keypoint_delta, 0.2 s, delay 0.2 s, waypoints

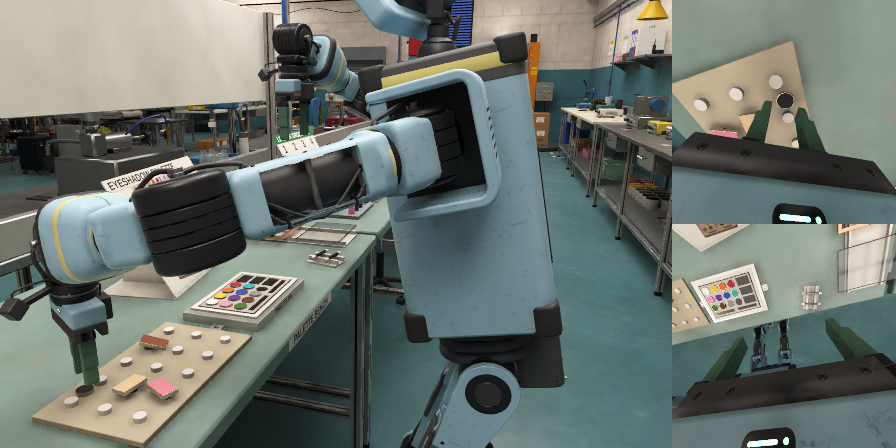R -98 111 1243, 0 100 0, 31 0 95, 110. L -381 420 703, 0 100 0, -67 0 74, 34. Base. Camera 467, 0 26 97, 100 0 0

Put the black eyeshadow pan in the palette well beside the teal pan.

R500500500500499500500500500 L500500501499499499499499499 B500500500
